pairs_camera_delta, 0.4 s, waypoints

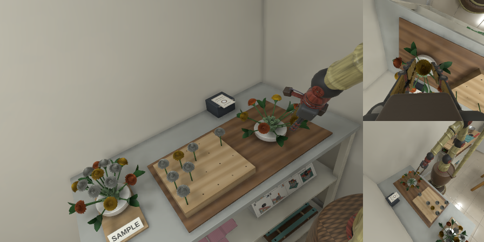R 439 2 880, 14 38 91, -50 82 -27, 44. Base. Camera 761, -20 -78 -59

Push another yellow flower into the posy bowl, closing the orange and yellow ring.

position x=-4 y=+3 z=+15 rotation rx=-0.1 ry=+0.0 rz=+0.0 grip=-9 | base forward=+1 left=-1 turn_left=+0.0
